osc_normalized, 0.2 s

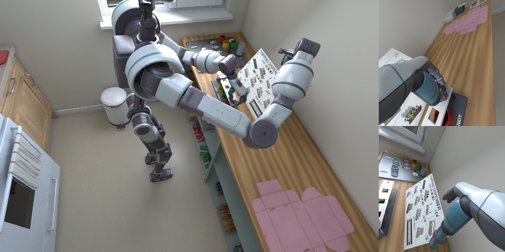R 723 -194 1230, 1 -1 -100, 64 77 0, 119, tips 21 -14 152, 30 130 154, 6 130 155. L 517 -139 977, 1 1 -100, -59 80 0, 18, tips 23 -38 153, 29 -76 154, 6 -77 154. Base. Camera -134 -870 2012, 24 51 -83, 94 -34 7

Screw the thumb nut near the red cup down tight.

[0.000, 0.000, 0.000, 0.000, 0.000, 0.000, -1.00, 0.000, 0.000, 0.000, 0.000, 0.000, 0.000, 0.000, 0.000, 0.000, -0.001, 0.011, 0.000, 0.001, -0.003, -0.395, 0.95, 0.000, 0.000, 0.000, 0.000, 0.000, 0.000, 0.000, 0.000, 0.000, 0.000, 0.000, 0.000]
